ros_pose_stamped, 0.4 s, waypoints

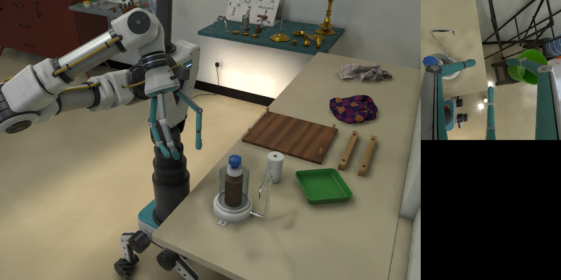R 370 -381 305, 47 -22 -86, -51 -86 -5, 80, tips 0 -45 200, 41 23 200, -41 23 200. Camera 824 -939 806, -46 70 -55, 83 55 0
pose: {position: {x: 0.3698, y: -0.3809, z: 0.3046}, orientation: {x: 0.927, y: -0.260, z: 0.265, w: 0.045}}
gripper: {position: 0.0797}
thumb: {thumb_x: 0.0000, thumb_y: -0.0453, thumb_z: 0.1998}
index: {index_x: 0.0406, index_y: 0.0231, index_z: 0.1998}
middle: {middle_x: -0.0406, middle_y: 0.0231, middle_z: 0.1998}

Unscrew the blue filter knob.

pose: {position: {x: 0.3748, y: -0.3625, z: 0.3004}, orientation: {x: 0.932, y: -0.269, z: 0.240, w: 0.037}}
gripper: {position: 0.0525}
thumb: {thumb_x: 0.0000, thumb_y: -0.0360, thumb_z: 0.1998}
index: {index_x: 0.0326, index_y: 0.0192, index_z: 0.1998}
middle: {middle_x: -0.0326, middle_y: 0.0192, middle_z: 0.1998}
